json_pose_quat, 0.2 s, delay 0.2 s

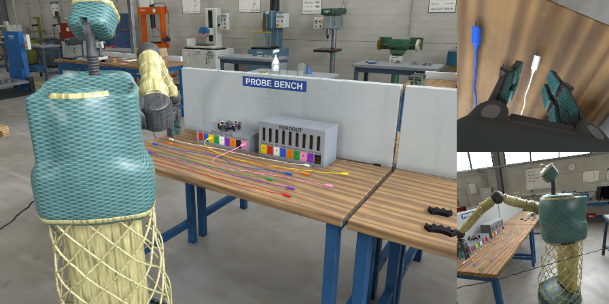R 934 -260 54, 5 6 -100, 75 -66 0, 48. Base. Camera -1618 -339 774, 94 -10 -32, -11 -99 -2
{"arm": {"position": [0.934, -0.260, 0.054], "rotation": [0.018, -0.911, -0.410, -0.035], "gripper": 0.048}, "base": [0.000, 0.000, 0.000]}

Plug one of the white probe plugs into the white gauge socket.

{"arm": {"position": [0.933, -0.260, 0.019], "rotation": [0.016, -0.907, -0.418, -0.035], "gripper": 0.024}}
